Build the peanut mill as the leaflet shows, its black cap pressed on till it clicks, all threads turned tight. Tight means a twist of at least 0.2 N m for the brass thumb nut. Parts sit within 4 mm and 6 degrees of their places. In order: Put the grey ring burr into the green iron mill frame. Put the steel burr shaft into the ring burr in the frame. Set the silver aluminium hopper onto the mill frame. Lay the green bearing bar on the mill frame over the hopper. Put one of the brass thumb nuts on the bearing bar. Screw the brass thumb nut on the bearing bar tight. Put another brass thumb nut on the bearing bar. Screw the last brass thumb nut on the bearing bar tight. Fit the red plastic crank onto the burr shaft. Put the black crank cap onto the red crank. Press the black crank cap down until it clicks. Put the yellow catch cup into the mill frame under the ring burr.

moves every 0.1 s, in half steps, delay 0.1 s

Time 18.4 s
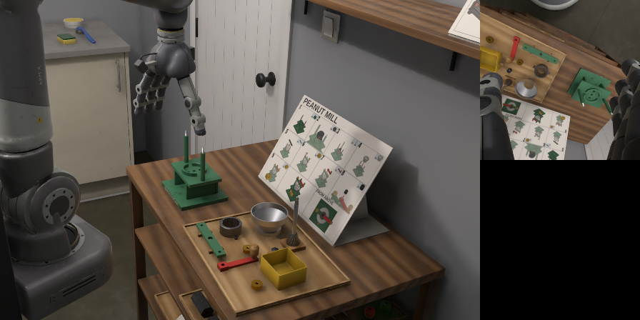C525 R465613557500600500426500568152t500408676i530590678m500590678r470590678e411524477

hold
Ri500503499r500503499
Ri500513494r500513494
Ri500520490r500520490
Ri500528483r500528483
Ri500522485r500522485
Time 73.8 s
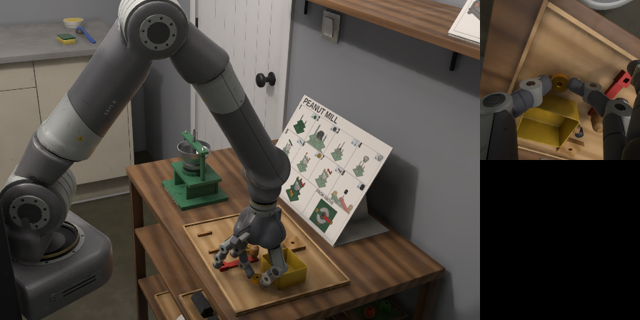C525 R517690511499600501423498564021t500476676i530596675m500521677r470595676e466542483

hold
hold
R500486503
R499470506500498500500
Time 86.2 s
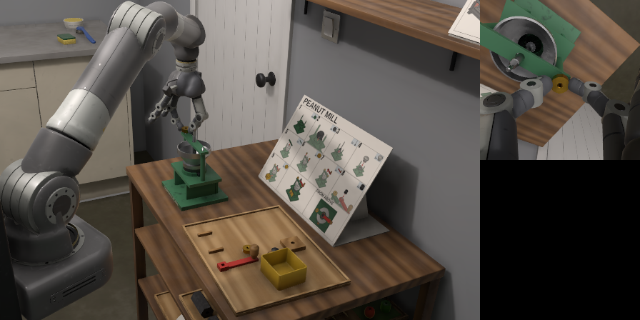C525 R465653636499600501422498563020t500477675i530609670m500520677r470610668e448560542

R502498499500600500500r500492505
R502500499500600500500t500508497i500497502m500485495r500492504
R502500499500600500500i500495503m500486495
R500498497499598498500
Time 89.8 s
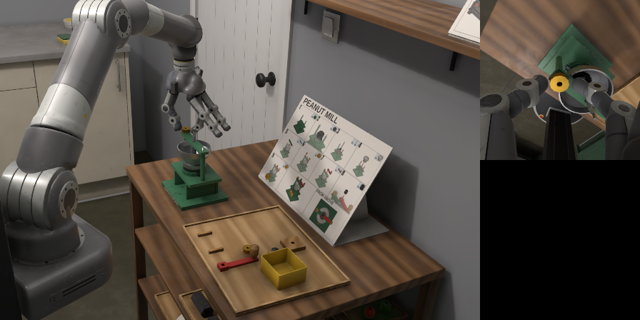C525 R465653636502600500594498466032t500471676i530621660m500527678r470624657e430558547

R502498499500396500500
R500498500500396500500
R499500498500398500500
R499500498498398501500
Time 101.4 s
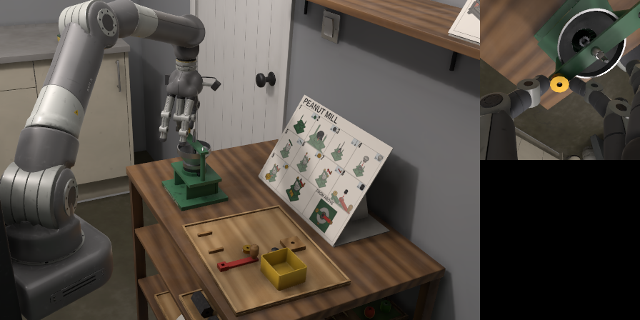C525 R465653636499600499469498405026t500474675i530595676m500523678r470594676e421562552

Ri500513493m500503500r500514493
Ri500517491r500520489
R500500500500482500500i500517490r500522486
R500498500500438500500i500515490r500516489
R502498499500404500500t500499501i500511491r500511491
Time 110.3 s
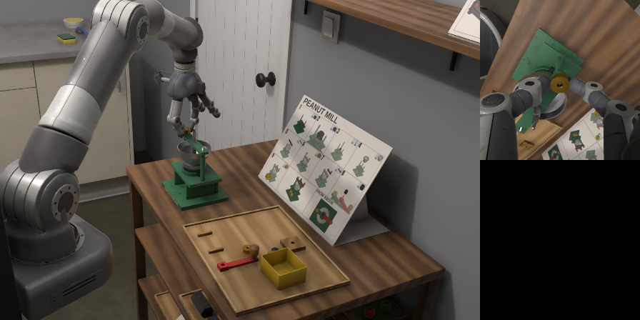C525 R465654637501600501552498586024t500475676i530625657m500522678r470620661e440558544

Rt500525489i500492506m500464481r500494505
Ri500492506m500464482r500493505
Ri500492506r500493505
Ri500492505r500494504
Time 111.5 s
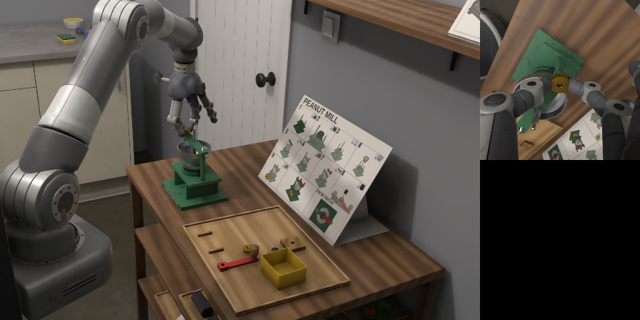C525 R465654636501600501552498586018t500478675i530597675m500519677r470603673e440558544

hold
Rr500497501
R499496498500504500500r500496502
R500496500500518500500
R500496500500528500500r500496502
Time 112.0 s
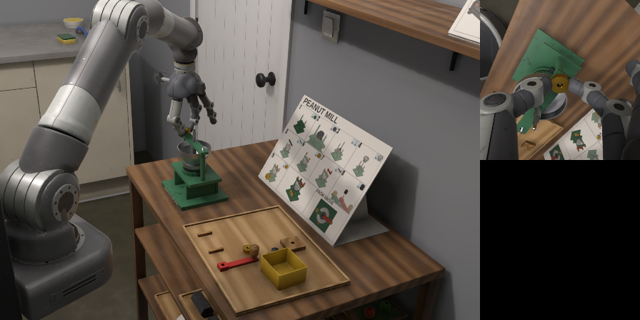C525 R465654636501600501554498584018t500478675i530594676m500519677r470598675e440558544

R499496498500532500500
R499496498500532500500
R500496500500532500500
R500496500500534500500
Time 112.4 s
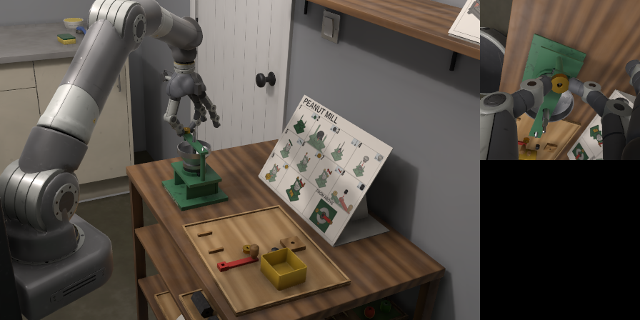C525 R465654636502600501573498569018t500478675i530594676m500519677r470595676e438558544

R500496500500534500500
R500496500500528500500
R500496500500520500500
R500496500500514500500
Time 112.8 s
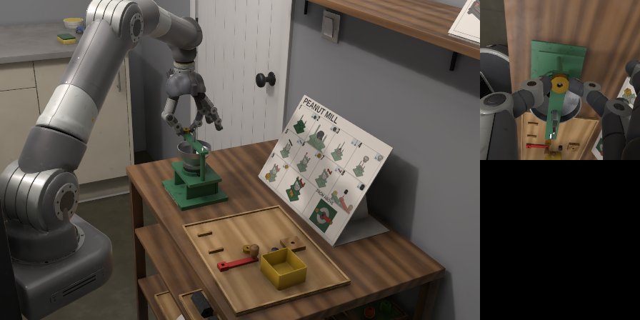C525 R465654636502600501586498551018t500478675i530594676m500519677r470595676e437558545

R500496500500512500500
R500500500500500500500
hold
hold
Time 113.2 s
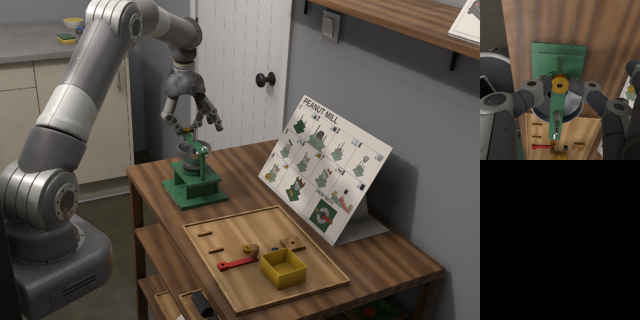C525 R465654637502600501588498548018t500478675i530594676m500519677r470595676e436558545

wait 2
Rt500521491m500467484r500499500
Rt500510496m500484494
Rt500499500m500500501r500501500
Rt500498500m500502500r500501500
Rt500497500m500503500
Rt500497500m500503499
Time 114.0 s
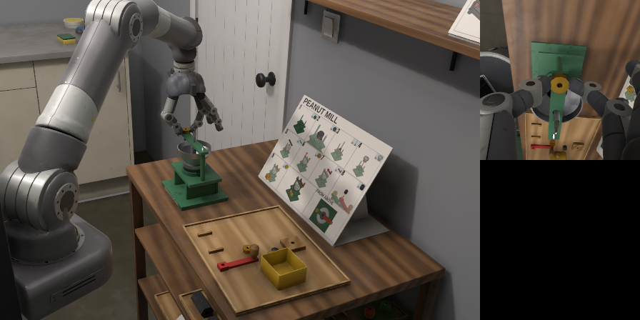C525 R465654637502600501588498548022t500476675i530594676m500521678r470596676e436558545

Rt500495500i500511494m500505500r500511494
Ri500520489r500517490
Ri500520489r500520487
Ri500515490r500516489
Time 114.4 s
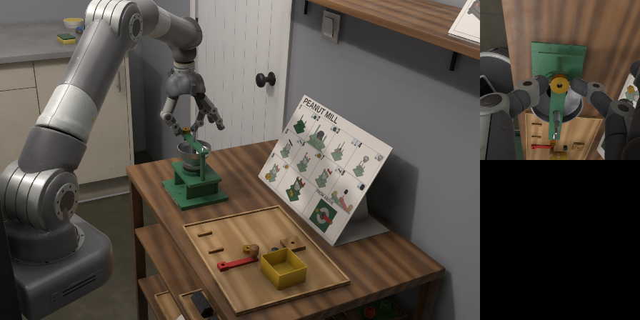C525 R465654637502600501588498548031t500472675i530604671m500526678r470604672e436558545

Ri500512491r500513490
Ri500509493r500509493
Ri500506495
hold
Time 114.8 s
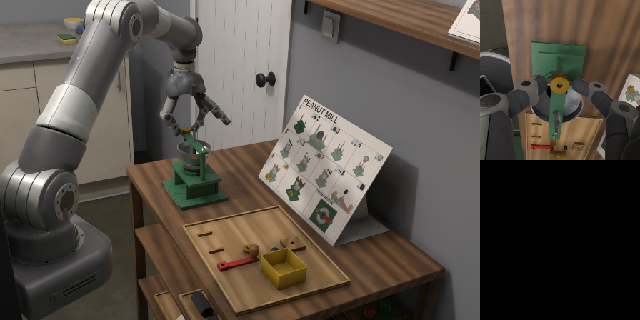C525 R465654637502600501588498548033t500470675i530622659m500527678r470622659e436558545

hold
Ri500503497m500501500
hold
R500494500
R499490498500498500500i500503497
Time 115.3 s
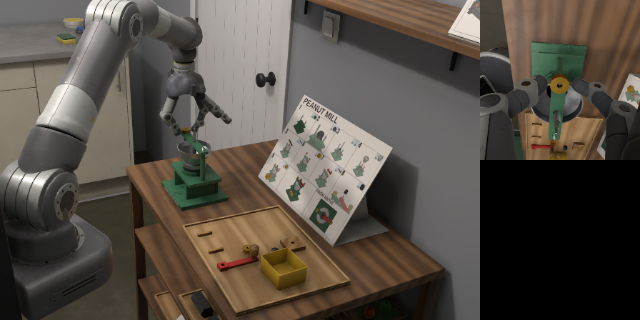C525 R465654637502600501588498548034t500470675i530622659m500527678r470624657e436558545

R499490498500478500500t500502500i500502498m500497499r500499501
R502496499500452500500t500500501m500500501r500500499
R502500499500436500500t500501500m500497500r500499500
R500500500500432500500i500505496m500501500r500501499
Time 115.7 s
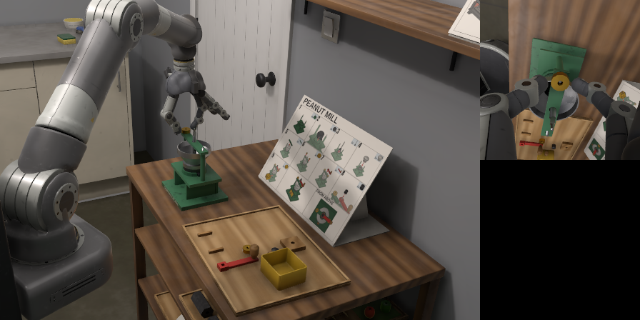C525 R465653636502600501578498563032t500471676i530621660m500526677r470624658e437557544

R500498500500452500500
R500500500i500503497m500501500
hold
hold
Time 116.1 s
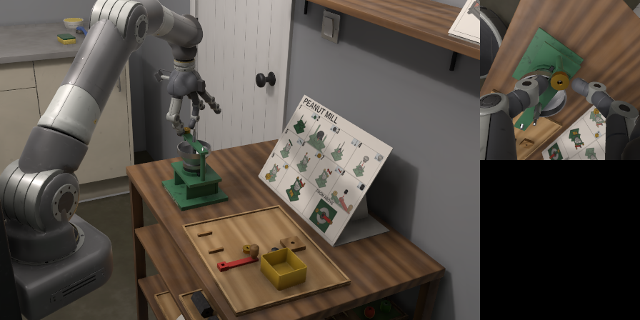C525 R465653636501600502551498586032t500471676i530625657m500527678r470625657e439557543

hold
Rt500499500
hold
R500500500
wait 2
R500506500501498502500
R500510500t500503500m500497500
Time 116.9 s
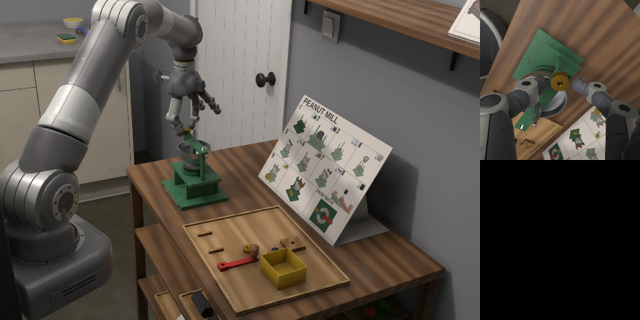C525 R465653637501600502552498586033t500470676i530625657m500527678r470625657e439557544

Rt500511500m500490500
Rt500506499i500498502m500491498r500498502
Rt500502500i500501500m500498500r500500501
Rt500506498i500498502m500489496r500498502
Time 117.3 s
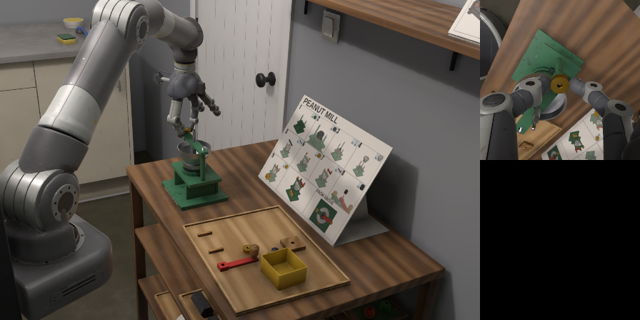C525 R465654637501600502551498586023t500475676i530624657m500522678r470625657e440558544

Rt500516494i500495504m500475490r500496504
Rt500525489i500491507m500463481r500492507
Ri500491507r500490508
Rt500525489i500494504m500464481r500491507
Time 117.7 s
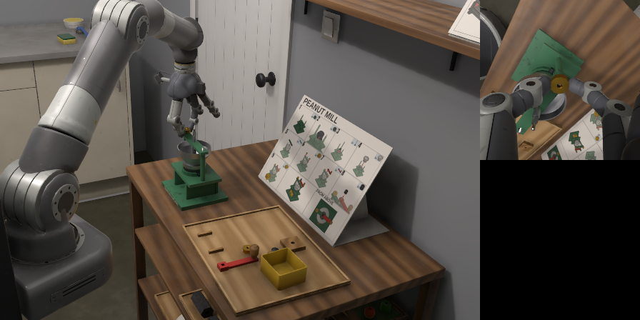C525 R465654637501600502551498586020t500477675i530614666m500520677r470619662e440558544

Rt500524490i500497502m500464482r500492506
Rr500494504
Ri500502499
hold
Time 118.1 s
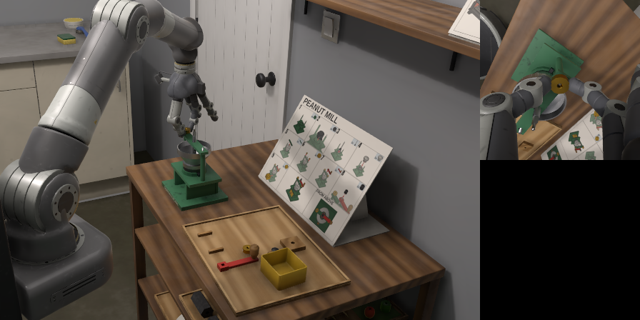C525 R465654637501600502551498586020t500477675i530606672m500520677r470609670e440558544

Rr500497502
Ri500501499r500496502
hold
R499496498
Ri500497502r500496502
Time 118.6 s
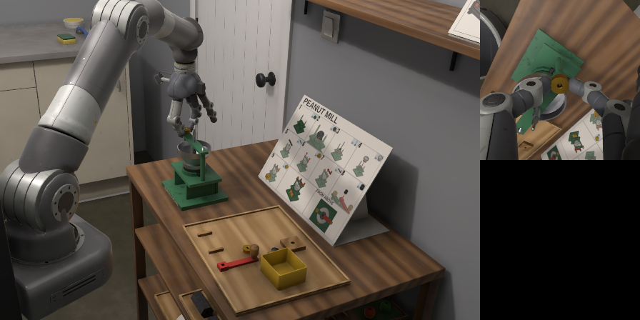C525 R465654637501600502551498586020t500477675i530608670m500520677r470604672e440558544

Ri500496503r500495502
hold
Ri500499500r500496502
R502496499498508501500i500503498r500495502
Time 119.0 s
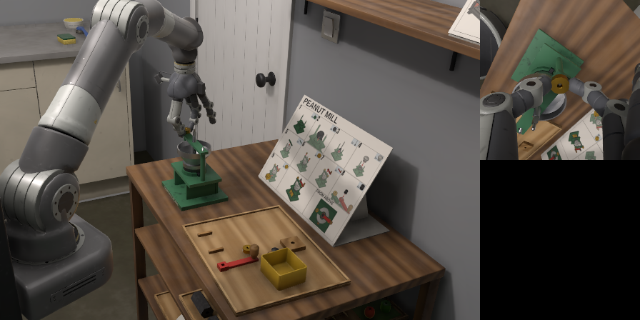C525 R465654637501600502551498586020t500477675i530605672m500520677r470599674e440558543

R502496499498520501500
R499496498500528500500
R499496498500532500500
R499496498500534500500
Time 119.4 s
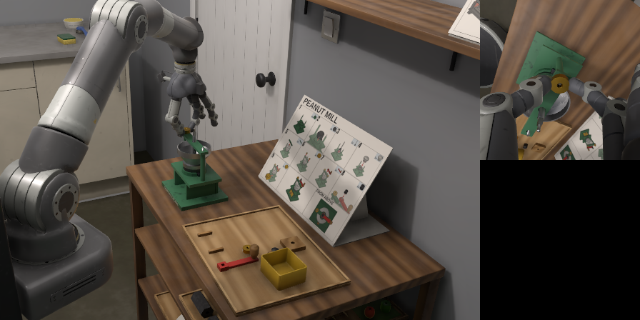C525 R465654636501600502564498577020t500477675i530606672m500520677r470594676e439558544

R498496501500534500500
R498496501500532500500
R497496502500532500500
R497496502500532500500
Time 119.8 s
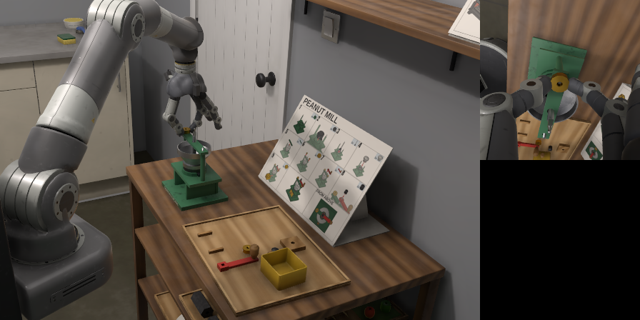C525 R465654636501600501581498559018t500477675i530606672m500519677r470594676e437558544

R498498501500532500500
R500498500500534500500
R499498498500534500500
R499498498500532500500
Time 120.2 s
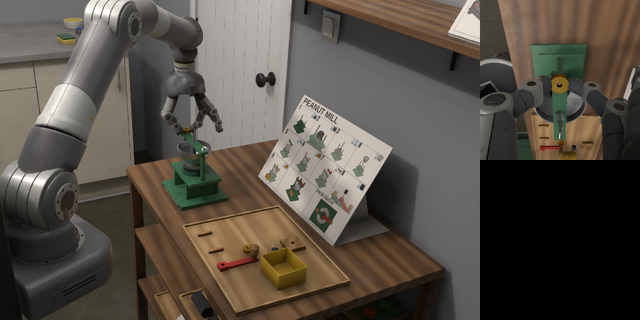C525 R465654637501600501593498537018t500478675i530606672m500519677r470594676e436558545

R499498498500532500500
R499498498500534500500
R500498500500534500500
R500498500498530501500
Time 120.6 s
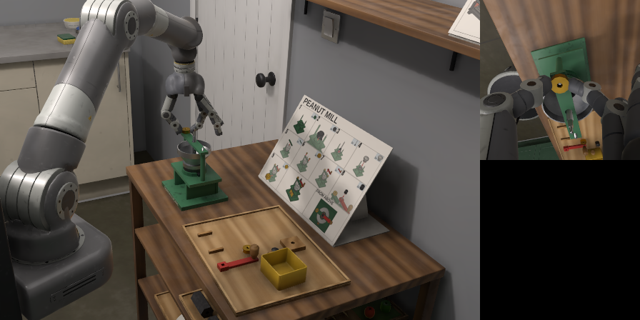C525 R465654637501600501599498513019t500478675i530606672m500519677r470594676e434558546

R500498500500522500500
R500500500500494500500
R500500500500488500500
hold
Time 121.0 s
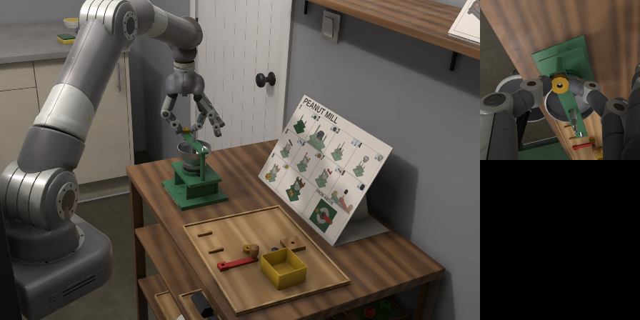C525 R465654637502600500600498507019t500478675i530606672m500520677r470594676e433558546

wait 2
Rt500517494i500501499m500474489
Rt500505498m500492497
Rt500499500i500501500m500501500
Rt500498500m500502500
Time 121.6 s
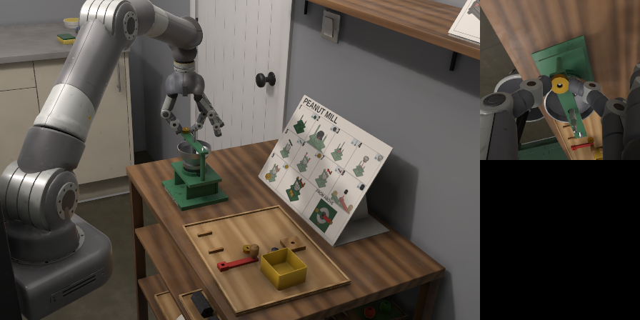C525 R465654637501600500600499509019t500477675i530605672m500520677r470594676e433558546

Rt500497500m500503500
Rt500496500i500503498m500504500r500502499
Rt500495500i500510493m500505500r500515492
Ri500513490r500520489
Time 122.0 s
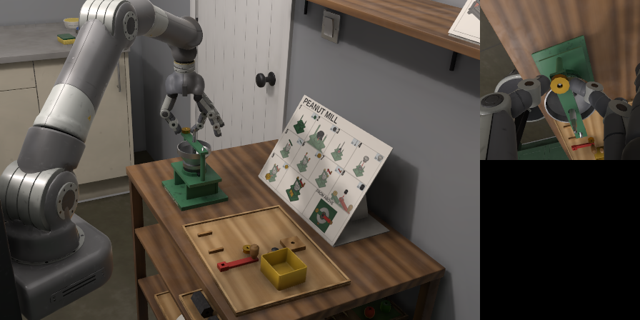C525 R465654637501600500600499508025t500475675i530605672m500523678r470594676e433558546

Ri500512491r500520488
Ri500511491r500516488
Rr500511491
Ri500505496r500508494
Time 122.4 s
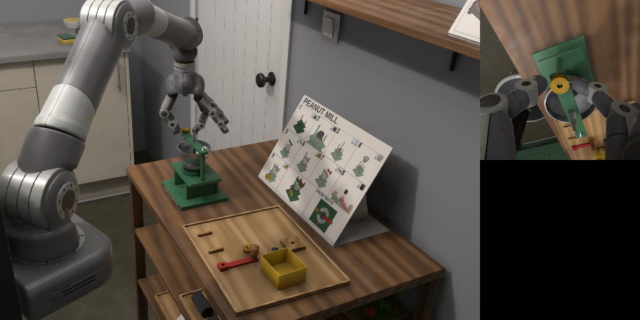C525 R465654637501600500600499508034t500470675i530620661m500527678r470617663e433558546

hold
hold
hold
hold
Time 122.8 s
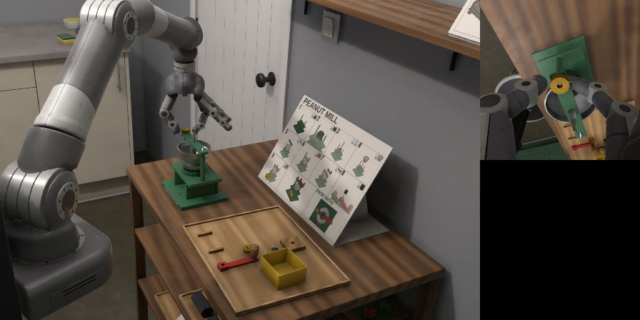C525 R465654637501600500600499508034t500470675i530625657m500527678r470625657e433558546

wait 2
R500486500
R500466497
R504442492
R509428481
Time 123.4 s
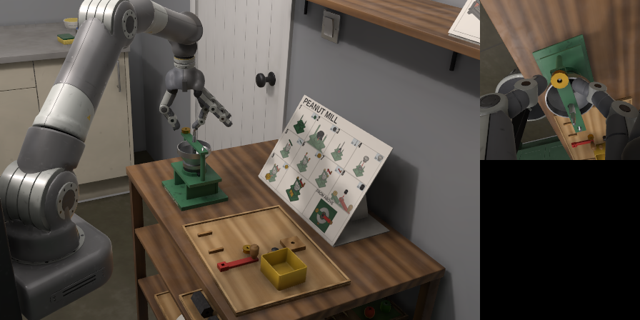C525 R465649636501600500600499508034t500470675i530625657m500527678r470624657e433557546

R520438462
R531458439500498500500
R541492420
R548522405498498501500
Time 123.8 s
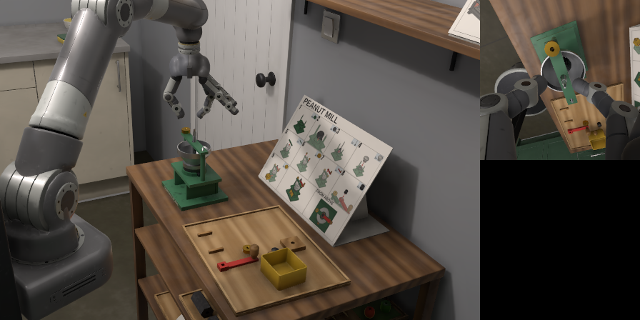C525 R469638628502600501600498508034t500470675i530625657m500527678r470624657e433549537

R552542400498496501500
R552548397
R553550394499498498500
R552550397
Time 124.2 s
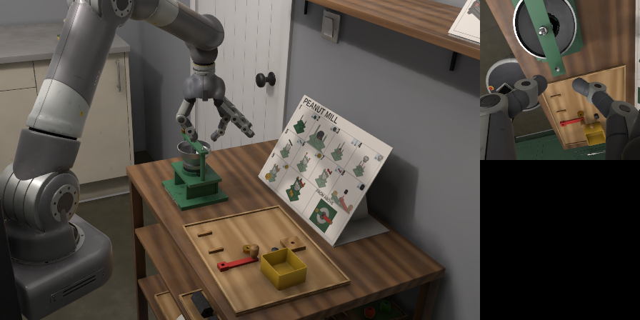C525 R480646607501600501599499511034t500470675i530625657m500527678r470624657e435541525

R554550399500498500500
R552550397
R552548397498498501500
R552548397
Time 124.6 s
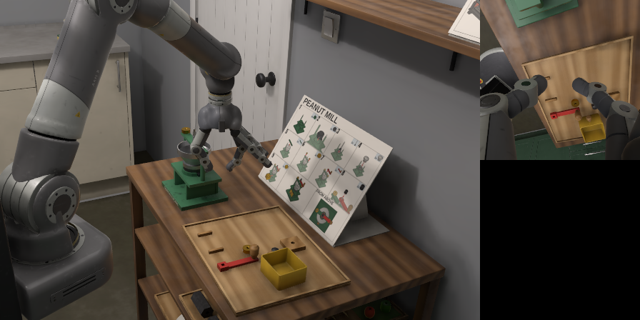C525 R493658581501600501599498512034t500470675i530625657m500528678r470625657e439537516

R552550397499498498500
R552550397499498498500
R550554401500498500500
R547562411500498500500
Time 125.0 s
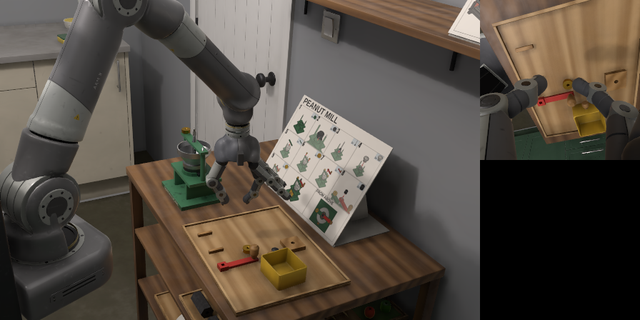C525 R505670558501600501599498514034t500470675i530625657m500528678r470624657e444537511

R534572434
R520574462
R507560485
R501542494
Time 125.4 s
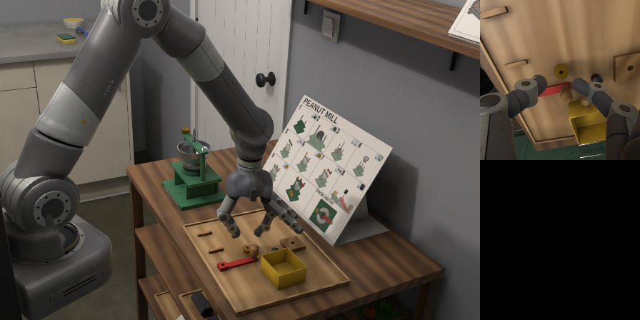C525 R512685546501600500599499515034t500470675i530625657m500528678r470624657e454541511

R499520498
hold
hold
R502514503499498498500
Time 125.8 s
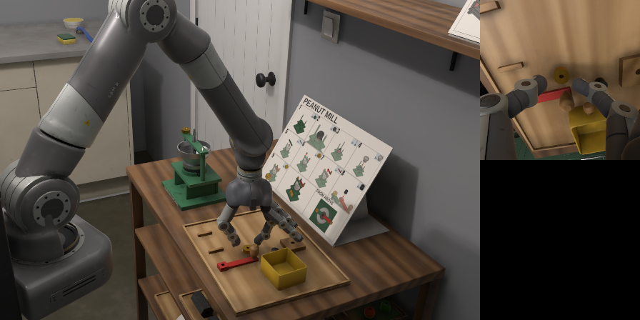C525 R512689545501600500599499515034t500470675i530625657m500528678r470624657e457544513

R505526504499496498500
R504528502
R503520500
R500510500
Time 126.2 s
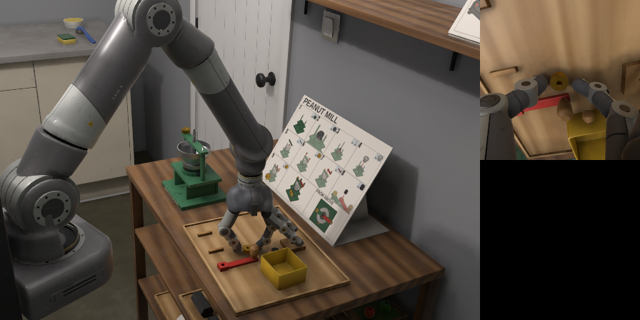C525 R512694546502600500599498517034t500470675i530625657m500528678r470624657e459546515

hold
R500502500t500500501
Rt500503501m500496500
Rt500511500m500489500
Rt500501500m500497500
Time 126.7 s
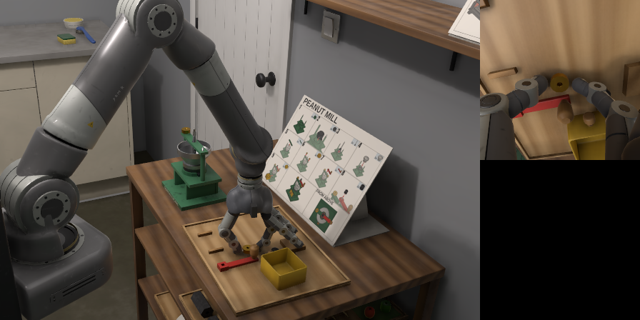C525 R512695546502600500599498517031t500471676i530625657m500526678r470624657e460547515

Rt500505499i500498502m500493498r500498502
Rt500507498i500493506m500490496r500493506
Rt500508498i500491508m500488496r500492507
Rt500509498i500491507r500491507
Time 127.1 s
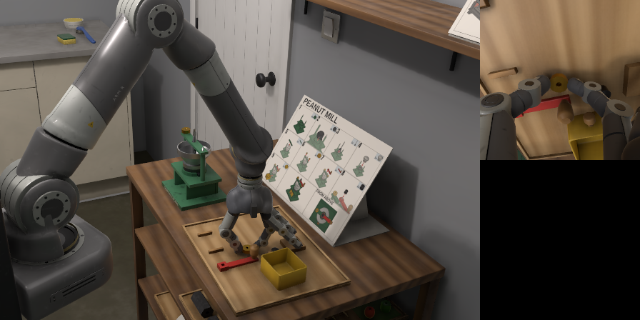C525 R512695546502600500599498517021t500475675i530621661m500519677r470621661e460547515

Ri500492506r500492506
Ri500493505r500492506
R501496502r500492505
R501488502m500490497
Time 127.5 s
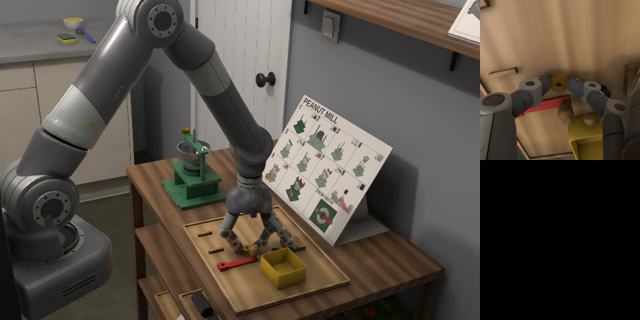C525 R512695546502600500599498517020t500476676i530608670m500519677r470611668e460547515

R500480500
R499476498t500508497i500501499r500495503
Rm500489496r500494503
R500496500
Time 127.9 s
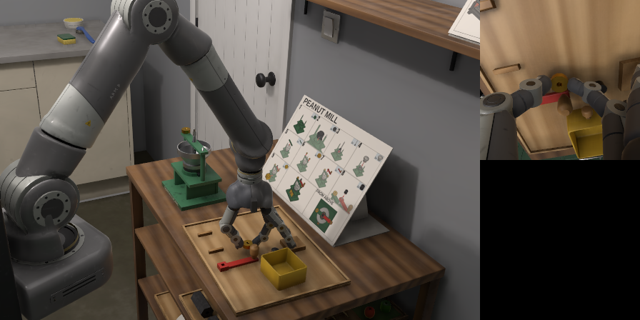C525 R512691546502600500599498517020t500476675i530605672m500520677r470604672e458545514

hold
R500498500r500496502
R500496500
R500486500
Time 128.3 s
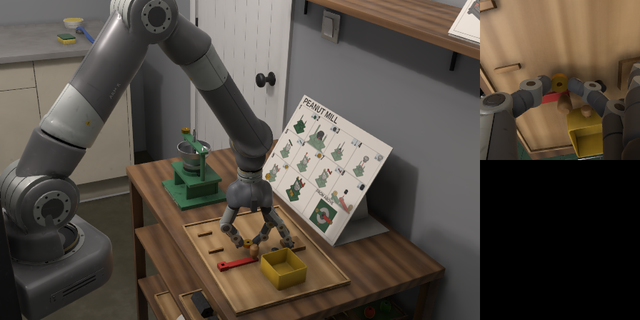C525 R512690546502600500599498517020t500477675i530602674m500520677r470599675e458545514

R498472504r500497501
R489454520
R480440538
R469434561500498500500
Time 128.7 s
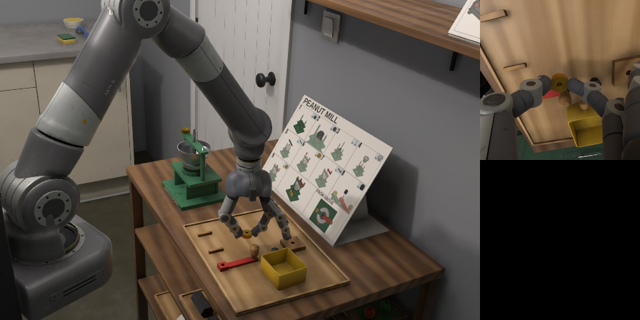C525 R511683549502600500599498516020t500477675i530602674m500520677r470595676e454542512

R459434578
R453434587498498501500
R453434589
R454434588500498500500
